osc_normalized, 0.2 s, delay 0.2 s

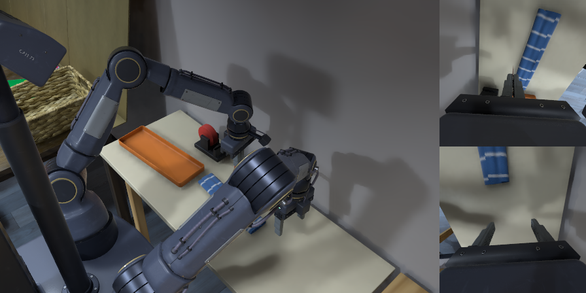R 510 -193 88, 0 0 -100, 100 -1 0, 80. L 532 51 132, 5 7 -100, -99 -16 -6, 2. Base. Camera -105 -652 1011, 48 59 -65, 77 -64 -2

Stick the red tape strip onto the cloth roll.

[0.000, 0.000, 0.000, 0.000, 0.000, 0.000, -0.45, -0.006, -0.011, -0.013, -0.007, 0.017, -0.018, 0.92, 0.000, 0.000, 0.000]
